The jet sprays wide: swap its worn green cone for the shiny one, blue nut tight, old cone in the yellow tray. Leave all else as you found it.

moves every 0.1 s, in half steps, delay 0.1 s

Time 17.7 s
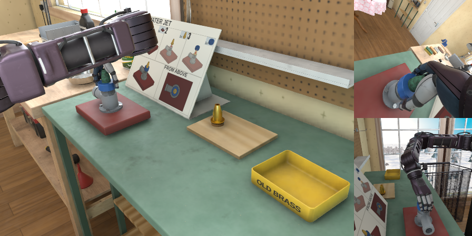C528 R437602507501600499419501559066t512499605i518578605m503578605r489578602l477577591e476544434

R496498498502576500500
R498498498502564502500l500501500e447400515
R498498496500560502500l500499501e457436514
R498498496498560502500l500500501e484480506
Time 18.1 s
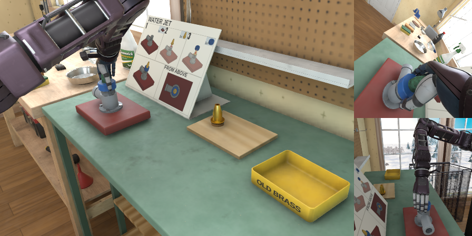C528 R436602507501600500462500592065t512501605i517578605m504578605r489578602l477579590e471524434

R498500498500562500500l500501500e508522503
R498500502502576500500
R498498502502600500500
R496496502500620500500
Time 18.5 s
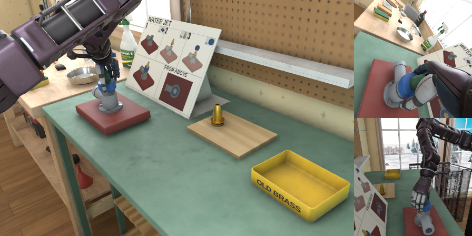C528 R437602506500600499504501600065t512501605i517578605m504578605r489578602l477579590e470524435

R496498502500630498500
R496500500500632498500e412504567
R496500498500632498500e388484563
R496498496500620498500e393488553
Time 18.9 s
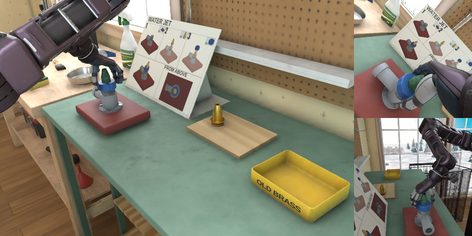C528 R437602507500600500576500565065t512501605i517578605m504578605r489578602l477579590e459527445

R496498498500600498500m500499500r500499500e405494539
R496500498500576500500t500510500i500490500m500491500r500490500l500491502e424498528
R498498498500554500500m500495500r500495500e436494520
R498496498500532500500t500504500i500496500m500495500r500495500
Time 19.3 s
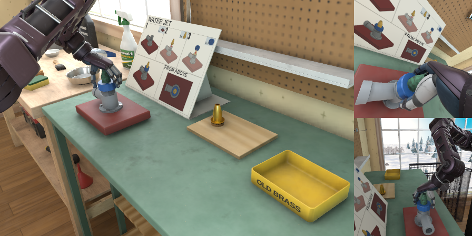C528 R437602507500600500600500501060t512503605i517576606m504575606r489575602l477577591e440525454

Rt501507500i500497500r500497500
R498498498500504500500t502523498i499489500m500493499
Rt504537492i499480498m500490498
R498498498t504539489i499478497m500488497
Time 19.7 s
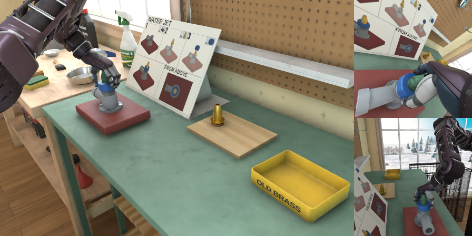C528 R436602507500600500599500487054t512507605i518573606m504572606r489569602l477570592e436525455

R500498498500492500500t504539488i499476496m500487497r500498500l500498500
R500498498500460500500i499475496m500486497r500497500e531492489
R500498498500424500500t503537489e570496475
R500498498500394500500t502533492i500480498m501488498
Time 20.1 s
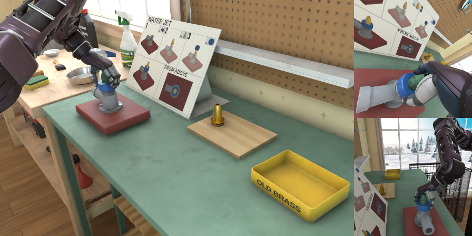C528 R436602507500600500600500496051t513509605i517574605m502572605r489567602l477569592e438524454

R500498498500378500500t501525495i500484499m502491499e598490450
R498498498500370500500t500519497i500488499m502493499e615516441
R498498500500368500500t500513499i499490500m501494500
R498498500500370502500t500510499i499492499m501494499
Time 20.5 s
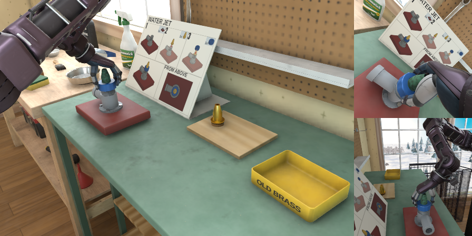C528 R436602507500600499575500567052t513509605i518574605m503573605r489566602l477568592e456524445

R496498498500374500500t500512499i499490500
R496498496500388500500t501521497i499487499m501492498e552512455
R496498496500404502500t502531493i499481498m501489498e535516470
R496498498500416502500t503535491i499477497m501487498
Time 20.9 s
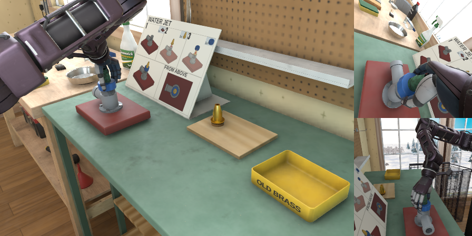C528 R437602507501600499501501600053t512508604i518574605m503573605r489566602l477568592e471527434

R496498498500424502500t503533492
R496496500500424502500t503531493i499479498r501496499
R496496500500420500500t502529494i499482498m502488498
R496498498500410500500t502525496i500484499m502490499r500498500
